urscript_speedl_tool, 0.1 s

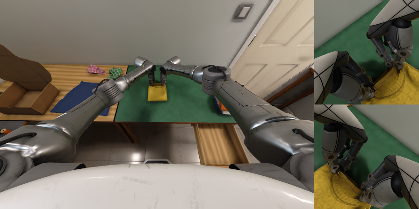R 46 655 655, -11 94 -31, -27 27 92, 0, tips 17 44 135, 26 54 136, 10 57 137, -11 51 131. L -40 655 655, 11 94 -31, -26 -28 -93, 0, tips 17 -42 135, 25 -55 136, 9 -55 137, -11 -52 131. Base. Head 0 56. Camera 1496, 0 83 55, 100 0 0

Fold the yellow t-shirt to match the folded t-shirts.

speedl(in_tool([0.000, 0.000, 0.000, 0.00, 0.00, 0.00]), a=5) # right
rq_move(255) # right
set_thumb([-0.010, -0.070, 0.045]) # right
set_index([0.015, 0.054, 0.029]) # right
set_middle([0.003, 0.051, 0.019]) # right
set_ring([0.000, 0.041, 0.006]) # right
speedl(in_tool([0.000, 0.000, 0.000, 0.00, 0.00, 0.00]), a=5) # left
rq_move(255) # left
set_thumb([-0.017, 0.080, 0.057]) # left
set_index([0.018, -0.067, 0.035]) # left
set_middle([0.009, -0.049, 0.018]) # left
set_ring([0.000, -0.036, 0.005]) # left
set_base([0.000, 0.000, 0.00])
set_head([0.00, 0.00])
